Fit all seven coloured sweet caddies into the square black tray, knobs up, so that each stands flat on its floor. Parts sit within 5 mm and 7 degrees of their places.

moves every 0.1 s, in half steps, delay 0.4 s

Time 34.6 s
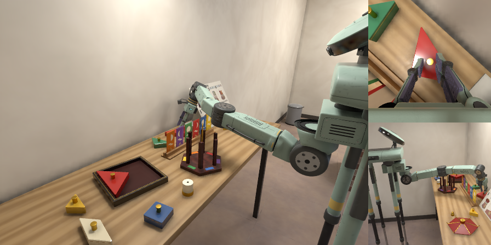C520 R497613552457590497493500600028e543570467

hold
R500500500500500500493
hold
R500500500500500500494
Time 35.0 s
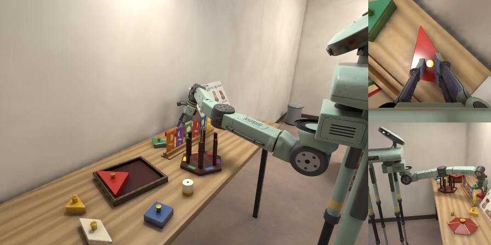C520 R496616552457590497493500600017e543571467

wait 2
R500482500
R498462500
R496442494
R493430484
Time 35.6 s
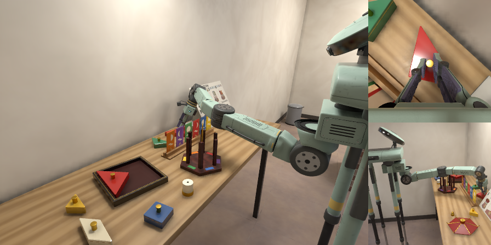C520 R496616552457590497493500600016e543571467

R477434460
R462448435
R453470419
R452486413498498498500e445496420
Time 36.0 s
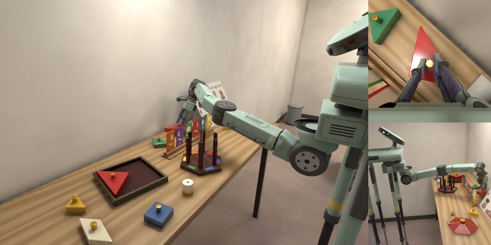C520 R495604551457590497493500600016e544566467

R452496413e451506421
R450500412500498500500
R450500410500498500500
R452498411
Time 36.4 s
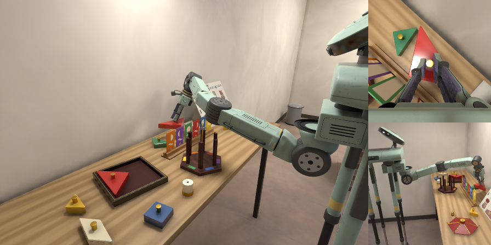C520 R487597537457590497493500600016e536562455

R450498412
R448498410498498500500
R450498410
R452498413500498500500
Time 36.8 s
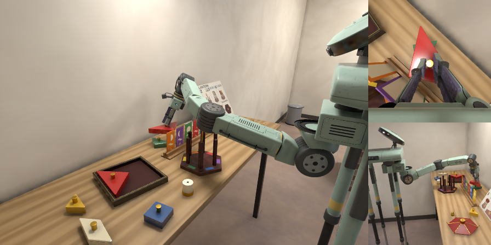C520 R476596517457590497492500600016e525562436

R450498410
R450498410500498498500
R450500410
R450500410
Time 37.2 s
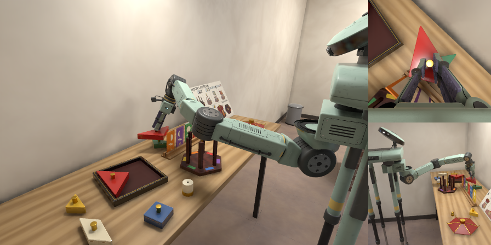C520 R465596498457590496491500600016e520562420

R450498410500498502500
R450498410
R452500413498498500500
R452502415e503514460
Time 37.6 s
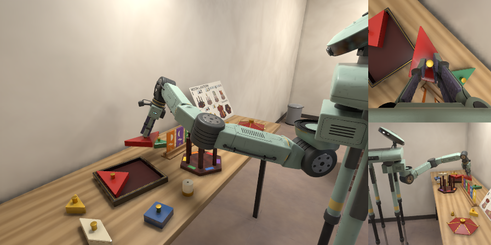C520 R453596478458591496490500600016e519563404

R457506423e502514464
R464510435500498500500
R475510454
R486508473
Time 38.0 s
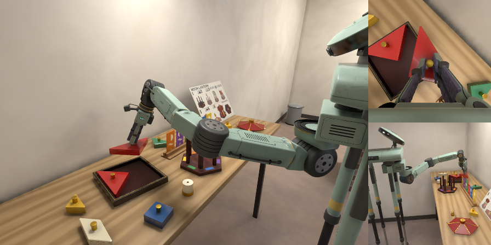C520 R441596456458591495489501599016e519565390

R493504486
R498502496
hold
hold
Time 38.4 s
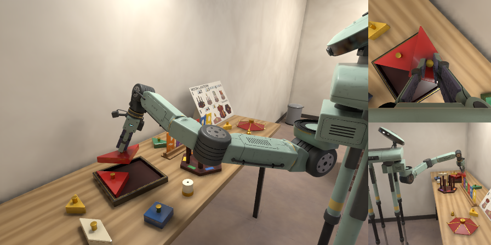C520 R435598446458591494488501599016e520566386

hold
hold
hold
R502498500
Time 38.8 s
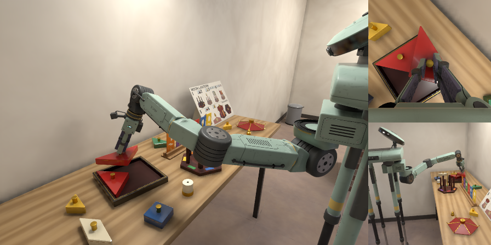C520 R434599445458591494488501599016e520567385

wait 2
R500498500
hold
R500508500
R502524498
R502536496502500502500
R500540498
R500538498
R500534500
